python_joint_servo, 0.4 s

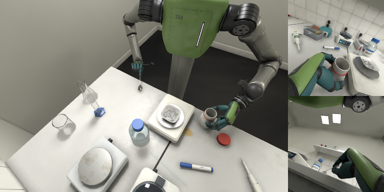R joints -50 42 -18 111 24 74 -11, 236 -226 924, 92 38 -6, 5 2 100, 0, tips 15 41 124, 16 54 126, 7 45 63, -10 42 56, -22 42 51. L joints -21 46 5 130 61 -39 51, 420 205 961, 17 -81 -56, -98 -20 0, 57, tips 15 -11 124, 24 -81 125, 6 -84 125, -10 -41 57, -21 -40 52. Camera 800 58 1593, -52 -25 -82, -36 93 -5
right.servo_j([-0.878, 0.731, -0.316, 1.934, 0.427, 1.299, -0.194])
right.gripper.move(0.000)
right.move_thumb(0.015, 0.041, 0.124)
right.move_index(0.016, 0.054, 0.126)
right.move_middle(0.007, 0.045, 0.063)
right.move_ring(-0.010, 0.042, 0.056)
right.move_little(-0.022, 0.042, 0.051)
left.servo_j([-0.365, 0.800, 0.087, 2.276, 1.062, -0.682, 0.885])
left.gripper.move(0.057)
left.move_thumb(0.015, -0.011, 0.124)
left.move_index(0.024, -0.081, 0.125)
left.move_middle(0.006, -0.084, 0.125)
left.move_ring(-0.010, -0.041, 0.057)
left.move_little(-0.021, -0.040, 0.052)

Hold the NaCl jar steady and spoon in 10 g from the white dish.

right.servo_j([-0.845, 0.851, -0.308, 2.144, 0.470, 1.078, -0.183])
right.move_thumb(0.016, 0.054, 0.120)
right.move_index(0.018, 0.042, 0.121)
left.gripper.move(0.042)
left.move_thumb(0.016, -0.024, 0.123)
left.move_index(0.023, -0.075, 0.125)
left.move_middle(0.006, -0.077, 0.124)
left.move_ring(-0.011, -0.042, 0.056)
left.move_little(-0.021, -0.041, 0.051)
